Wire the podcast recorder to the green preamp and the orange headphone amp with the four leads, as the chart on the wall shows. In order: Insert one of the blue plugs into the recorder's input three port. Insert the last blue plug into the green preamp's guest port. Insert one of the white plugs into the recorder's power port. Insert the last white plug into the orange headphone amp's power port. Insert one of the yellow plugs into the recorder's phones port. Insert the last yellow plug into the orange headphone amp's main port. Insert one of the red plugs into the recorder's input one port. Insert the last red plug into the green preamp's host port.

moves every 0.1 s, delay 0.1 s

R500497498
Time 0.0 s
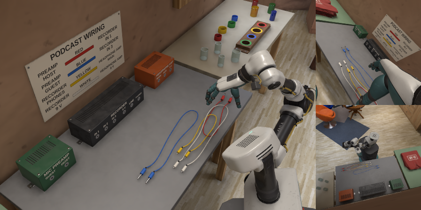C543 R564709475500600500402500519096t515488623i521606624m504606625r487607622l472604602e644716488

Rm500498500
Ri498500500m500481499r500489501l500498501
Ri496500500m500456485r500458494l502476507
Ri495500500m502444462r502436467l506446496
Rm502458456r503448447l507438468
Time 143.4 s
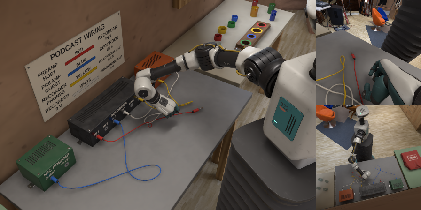C543 R515763523511591539589508456012t517528607i517566608m507543575r490540566l479539559e553682519

R531504516499526494500
R534506517498526495500
R537510516498526496500
R537511515499524498500
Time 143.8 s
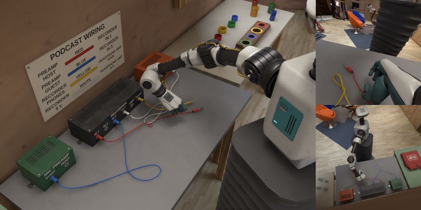C543 R530766531534590527564499423012t517528607i517566607m507543575r490540566l479539559e557681521

R531509512500518500500
R521505509501512501500
R511501503501507500500
hold
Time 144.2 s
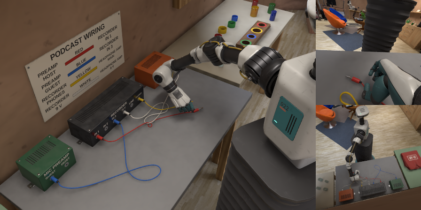C543 R540770535539590520547500412012t517528607i517566607m507543575r490540566l479539559e562680524

hold
hold
hold
hold
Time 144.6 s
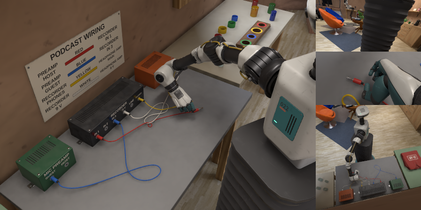C543 R540770535539590520547500412012t517528607i517566607m507543575r490540566l479539559e562680524

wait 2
R508504502500499501500
R514512505500498501500
R518520507
R515523506501498500500
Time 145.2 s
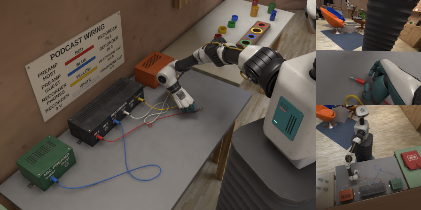C543 R545775537538590521548500412012t517528607i517566607m507543575r490540566l479539559e564683523

R510519503
R504511500
R501504499500500500500
hold
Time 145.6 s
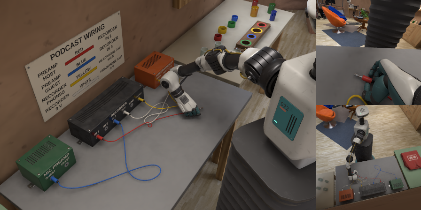C543 R547781538538590521549500413012t517528607i517566607m507543575r490540566l479539559e564689519

hold
Rt500505500i500495500
hold
hold
